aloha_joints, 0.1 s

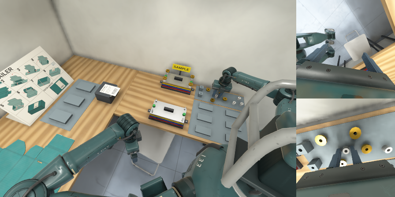R joints 86 64 -100 74 -88 76 -129, 494 -464 870, 0 0 -100, -65 -76 1, 30. L joints 119 62 -112 135 -78 83 -26, 320 221 998, 0 0 -100, 100 -10 0, 110. Torso joints 390. Base. Camera 67 263 1654, 58 -26 -77, -39 -92 2
[2.070, 1.079, -1.956, 2.349, -1.367, 1.452, -0.456, 1.00, 1.499, 1.109, -1.753, 1.297, -1.539, 1.329, -2.251, 0.27, 0.390, 0.000, 0.000, 0.000]

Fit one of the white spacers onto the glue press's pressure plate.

[2.070, 1.079, -1.956, 2.349, -1.367, 1.452, -0.456, 1.00, 1.499, 1.109, -1.752, 1.297, -1.539, 1.329, -2.251, 0.12, 0.390, 0.000, 0.000, 0.000]
